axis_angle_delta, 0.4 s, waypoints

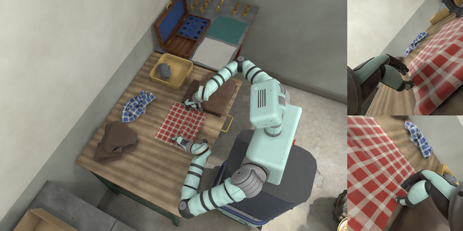R 512 -136 828, -17 -1 -99, 98 9 -17, 26, tips 12 20 105, 18 58 105, 4 59 105. L 491 104 834, 45 -4 -89, -89 9 -45, 26, tips 13 -20 104, 17 -59 105, 4 -59 106. Base. Camera 185 601 2148, 27 -43 -86, -89 -45 -5

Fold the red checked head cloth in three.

right position: 3.3 -0.1 2.5; rotation: 0.05 -0.97 -0.22 4.5; gripper: 2.6; thumb: 0.0 0.0 0.0; index: 0.0 0.0 0.0; middle: 0.0 0.1 0.0
left position: 2.1 0.0 2.5; rotation: 0.11 0.99 0.06 10.4; gripper: 2.6; thumb: 0.0 0.0 0.0; index: 0.0 0.0 0.0; middle: 0.0 -0.1 -0.1
base: 0.0 0.0 0.0
